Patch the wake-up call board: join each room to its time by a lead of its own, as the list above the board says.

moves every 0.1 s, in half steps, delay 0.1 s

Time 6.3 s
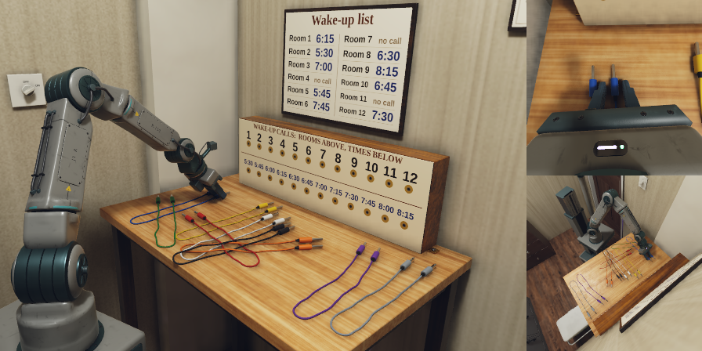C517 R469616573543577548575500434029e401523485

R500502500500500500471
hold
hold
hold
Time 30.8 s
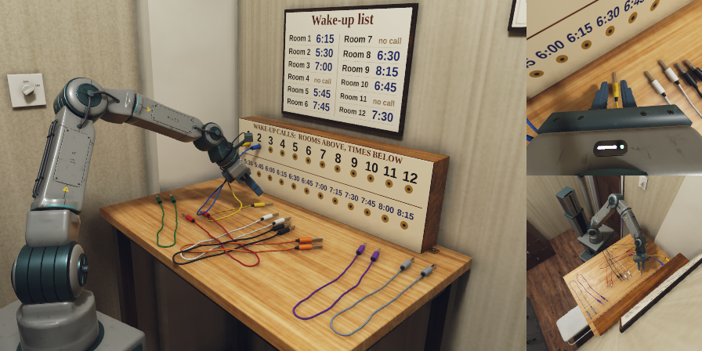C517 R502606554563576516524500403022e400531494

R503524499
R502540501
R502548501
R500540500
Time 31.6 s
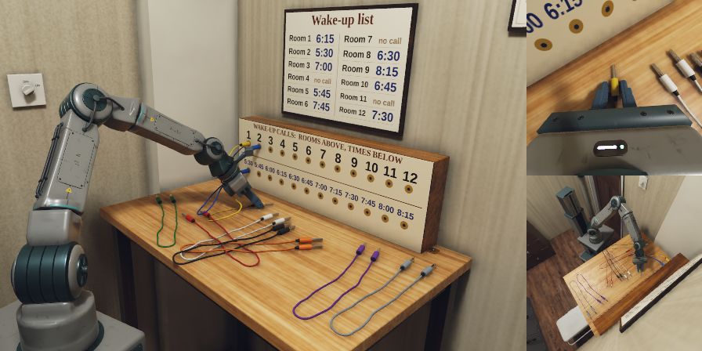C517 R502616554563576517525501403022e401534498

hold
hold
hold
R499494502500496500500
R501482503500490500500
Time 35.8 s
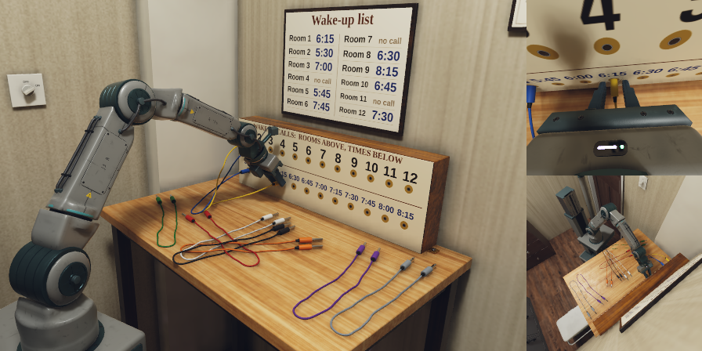C517 R516603569547576544568500427029e430528485

R471490470
R460486454
R461484431
R470490413500500500493
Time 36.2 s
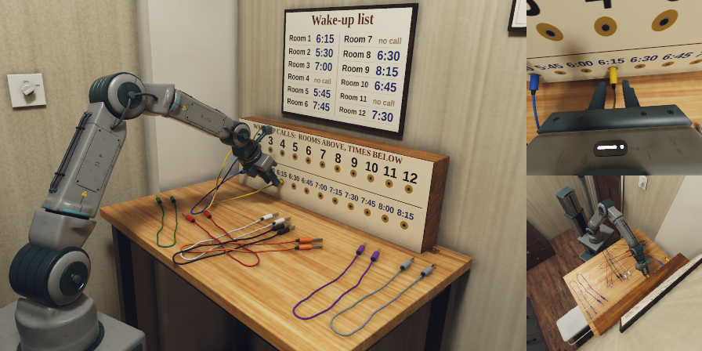C517 R511601563548576544568500427029e425523479

R485496396
R495502391499502502500
R501512401
R501520420
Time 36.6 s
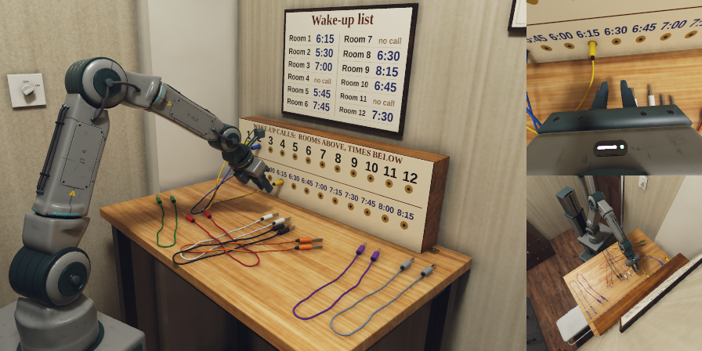C517 R507600542548576544568500426022e421515463

R501526449
R501524472
R500518488497500501500
R500508496
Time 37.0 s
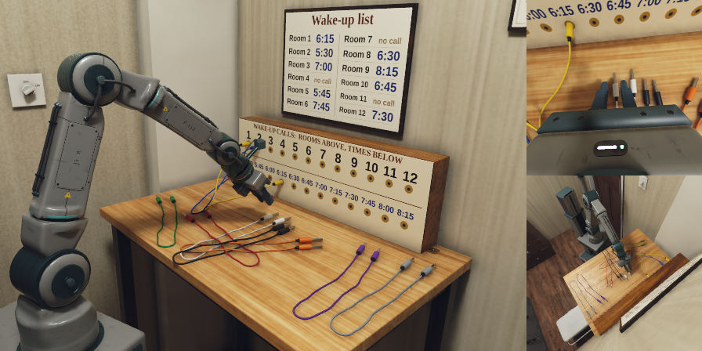C517 R507604530548576544568500426022e422513456

hold
hold
hold
R501512503500500500507
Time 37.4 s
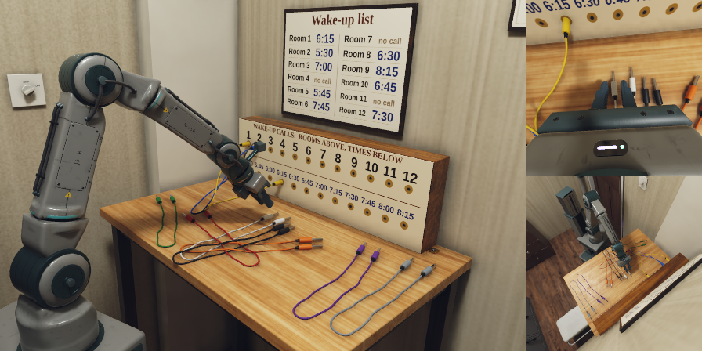C517 R507605530548577543568500426022e422513457

R502526504
R501542506500498500500
R500548504
R499540502
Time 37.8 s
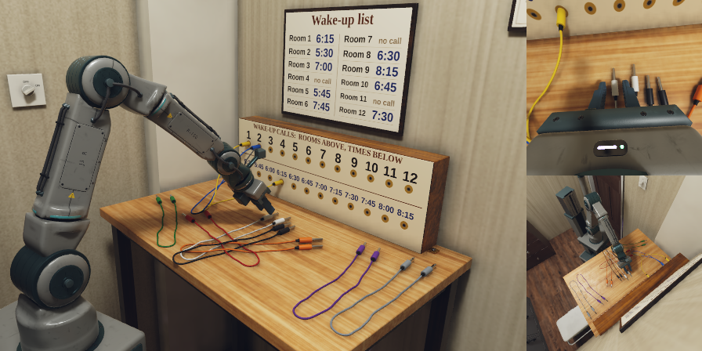C517 R507612531547577544568500427029e425514458

R499524502
R500510500
R500504500500500500471
hold
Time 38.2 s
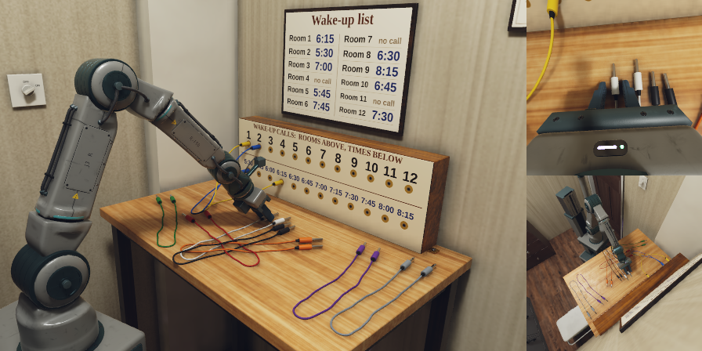C517 R507616531547576544568500427029e428516460

hold
hold
hold
R501494498
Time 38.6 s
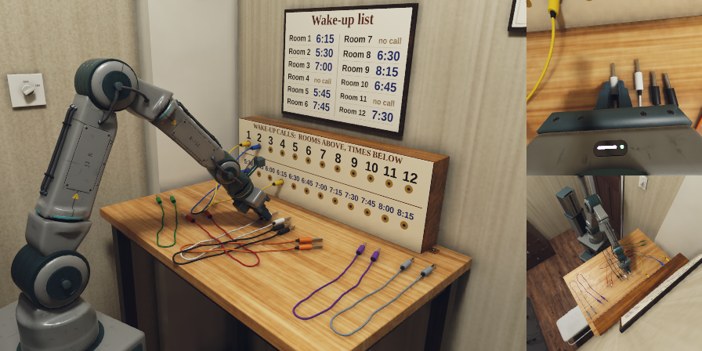C517 R507616531547576544568500427013e428516460

R501480498
R502452501
R501428503
R501406513
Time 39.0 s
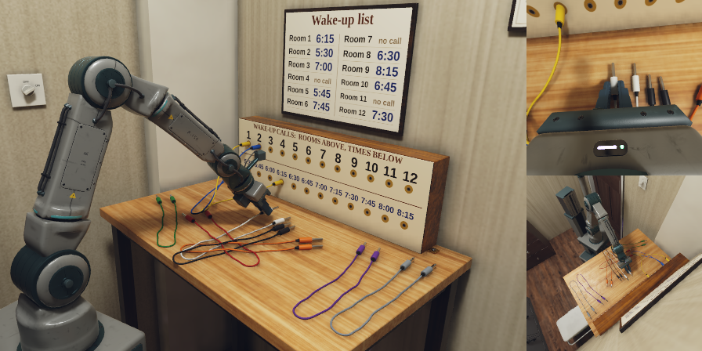C517 R507609531547577544568500427013e425515459

R502394527
R507390545
R513398555
R524422560
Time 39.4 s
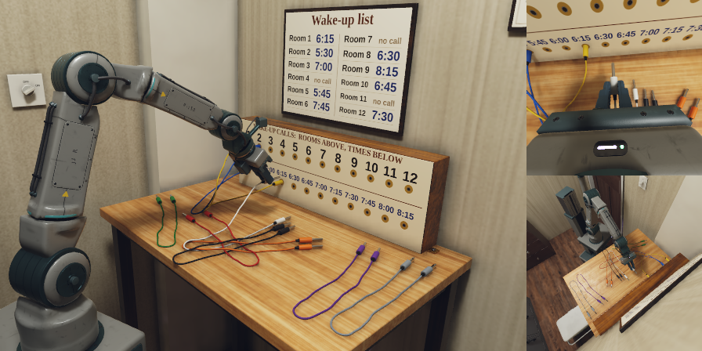C517 R508587538547577544568500427013e419513457

R532450558e517518548
R537480549
R533496537
R523502519
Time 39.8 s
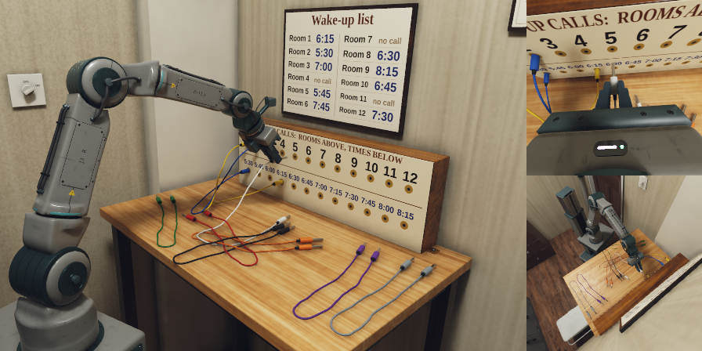C517 R514579549547577543568500427013e421516465

R511502509
hold
hold
hold
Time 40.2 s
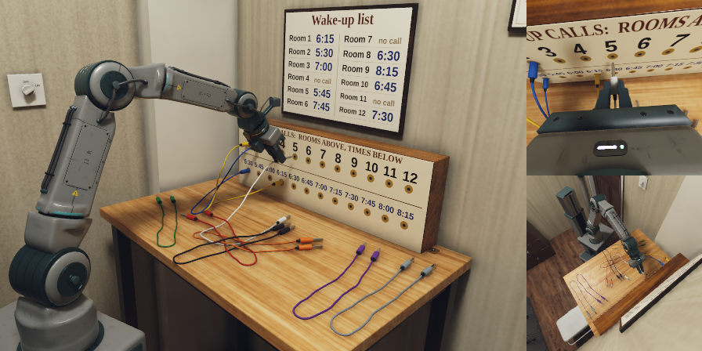C517 R517579551547577544568500427013e424518468

hold
R507502507499500502500
R515504514498500503500
R518504516
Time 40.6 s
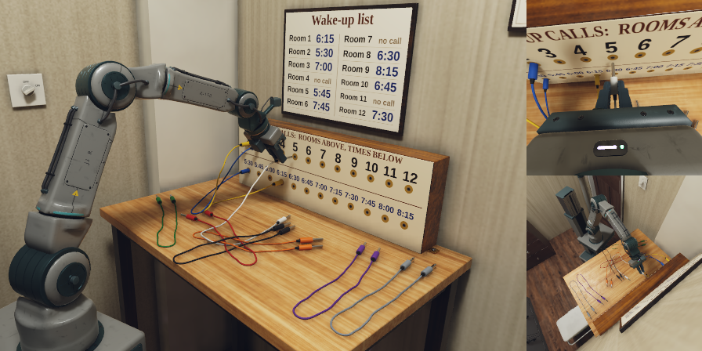C517 R517579552547577543568500427013e424518469

R518500513
R518498513
R518502516
R519502519
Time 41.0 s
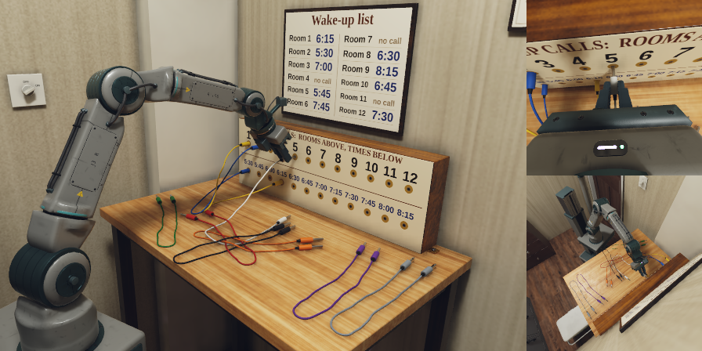C517 R521580555546578543568500427013e428521473

R522500521
R523500519501500498500
R526502523
R523502519
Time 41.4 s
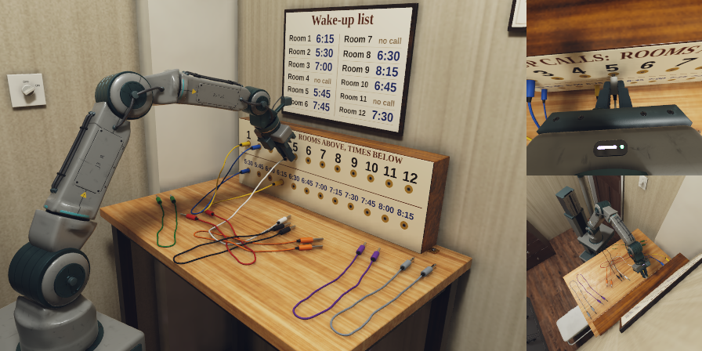C517 R524580558545579542568500427013e431524476

R520502517505500496500
hold
hold
R509500508503500495500
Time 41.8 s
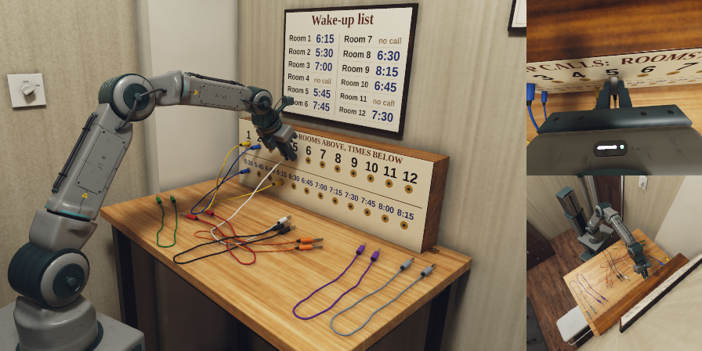C517 R525579558545579542568500427013e433525477

R502500504502500497516
R501500503
hold
hold
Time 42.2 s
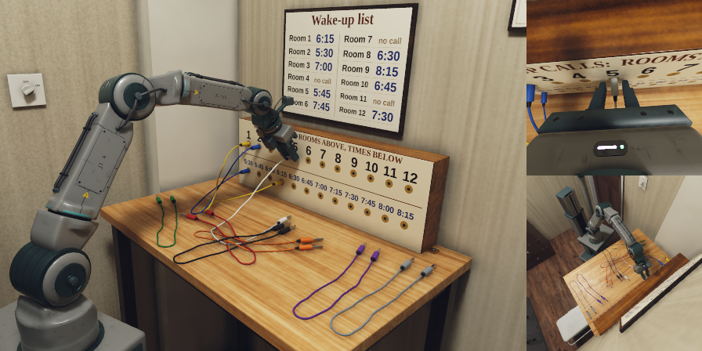C517 R525580559546578542568500427029e432524477

R498498496
R493496493500500500500
R483492485
R469486471
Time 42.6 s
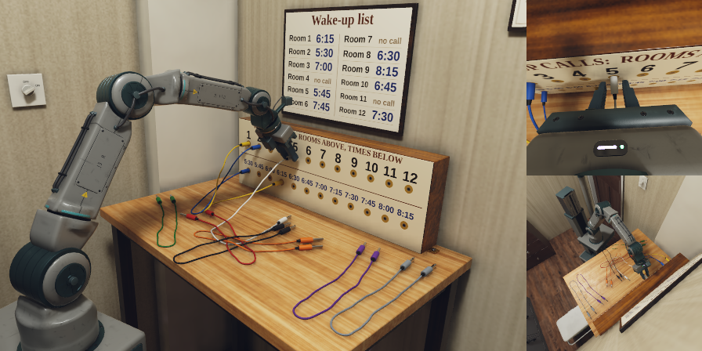C517 R524579558546578543568500427029e431524476

R456480458
R449478446
R448484439500500500493
R463504432
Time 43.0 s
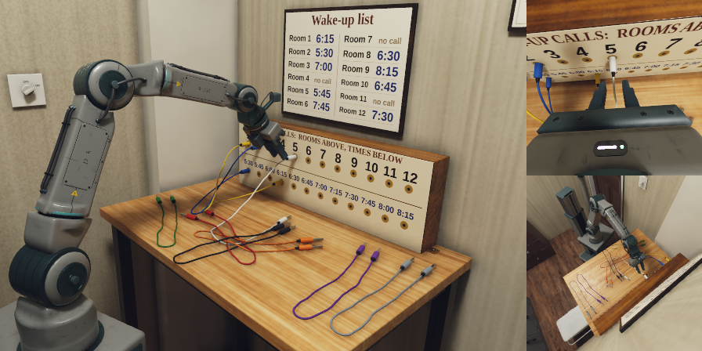C517 R515575548546578543568500427029e424517467

R482526427500502500500
R506552423
R519568425500502500500
R522576436500504500500
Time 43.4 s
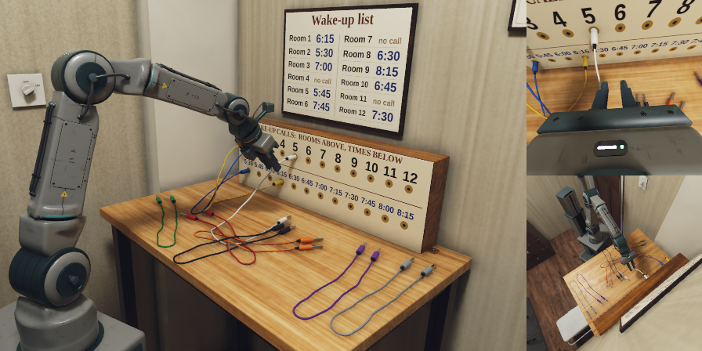C517 R512582533547577543567500426022e419512456

R516576451
R511572471500502500500
R506566487501502498500
R501554498
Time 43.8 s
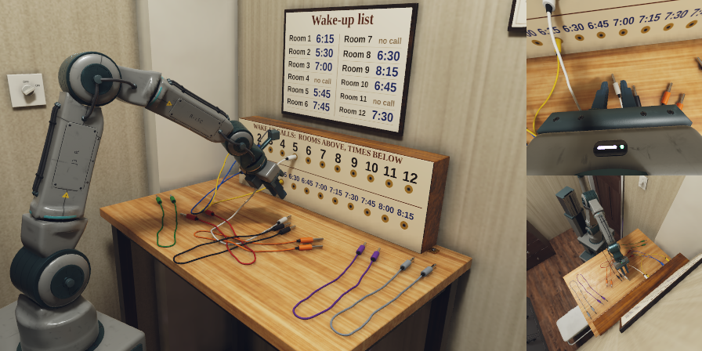C517 R516598524548577542566500425022e422513455

R500540500
R500522500
R498510499
R500502500
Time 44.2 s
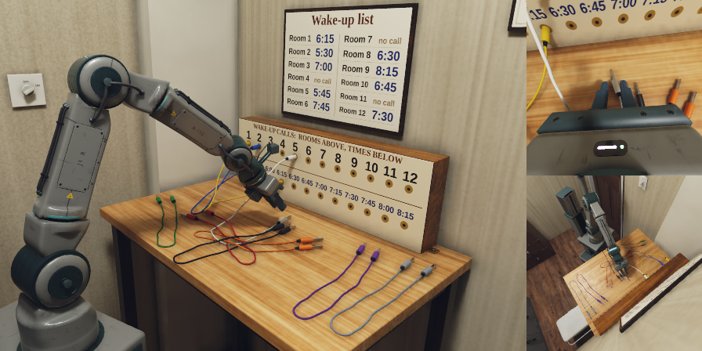C517 R516605524549577542566500425022e425514457

hold
hold
hold
R505510503500488500500
R510522506500476500500
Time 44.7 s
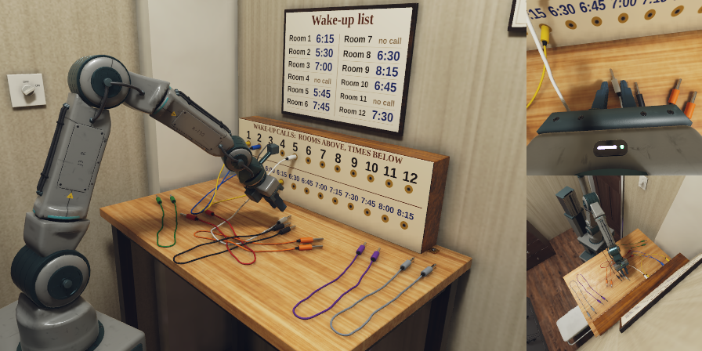C517 R516605524548577543566500425022e426514457

R517538506500470500500
R515546510500470500500
R510540506500480500500
R503526502
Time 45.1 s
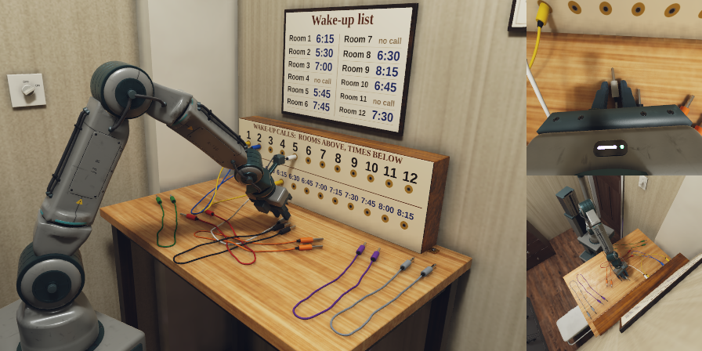C517 R519614526538577551580500440022e438517452

R497512501
R497504501500500500478
R500500500
hold
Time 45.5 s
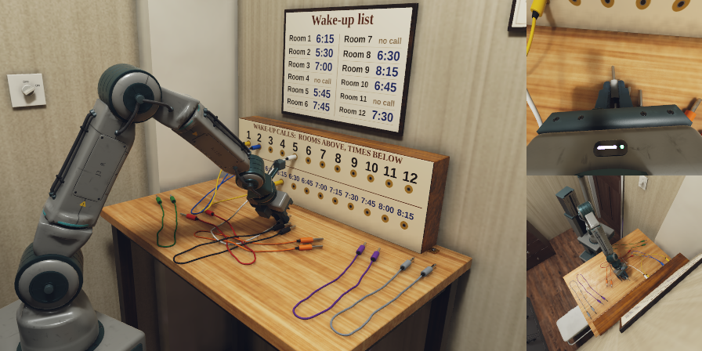C517 R518616526538577552581500441013e442518450

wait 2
R498494496
R491484492
R478468482
R468458473500502500500
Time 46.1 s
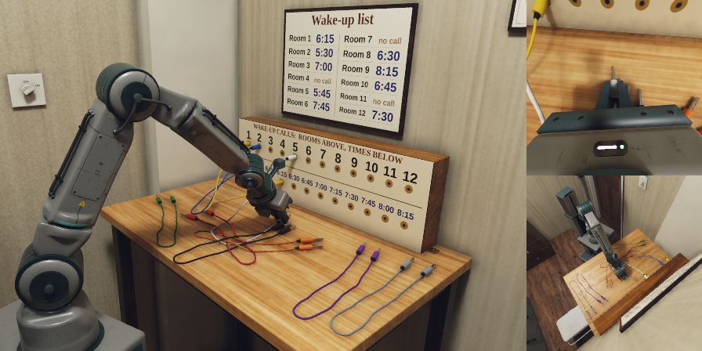C517 R518614525538576552581500441013e440518450

R454452457
R438456449499504502500
R424466459499504502500
R418476484500506500500
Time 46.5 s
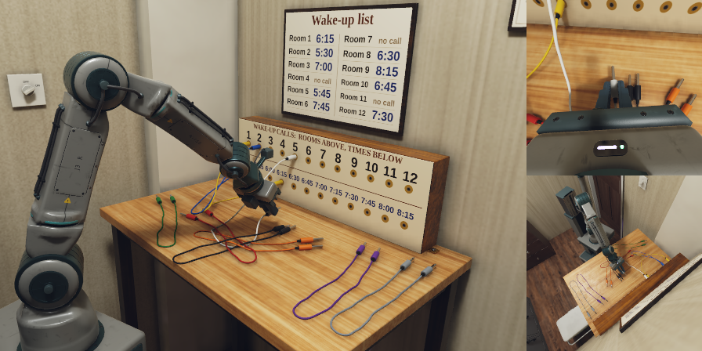C517 R508605517539576551580500440013e426512444

R424486519500506500500
R431490549502506501500
R440494566501506503500
R443492568500506500500
